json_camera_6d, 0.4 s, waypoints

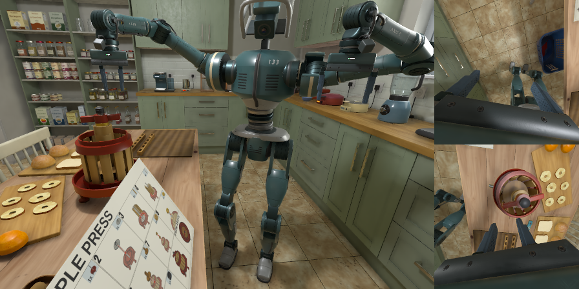R -368 -205 748, -2 94 35, -92 12 -37, 41. L 370 -140 622, -2 93 36, -91 -16 37, 110. Base. Camera 490, 2 -93 -35
{"right": {"position": [-0.368, -0.205, 0.748], "rotation": [0.389, 0.326, -0.861, -0.921, 0.117, -0.372], "gripper": 0.041}, "left": {"position": [0.370, -0.140, 0.622], "rotation": [-0.406, 0.318, -0.857, -0.914, -0.160, 0.374], "gripper": 0.110}, "base": [0.000, 0.000, 0.000]}

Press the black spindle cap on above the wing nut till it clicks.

{"right": {"position": [-0.346, -0.229, 0.760], "rotation": [0.390, 0.326, -0.861, -0.921, 0.122, -0.371], "gripper": 0.041}, "left": {"position": [0.370, -0.140, 0.622], "rotation": [-0.406, 0.317, -0.857, -0.914, -0.160, 0.374], "gripper": 0.110}, "base": [0.000, 0.000, 0.000]}
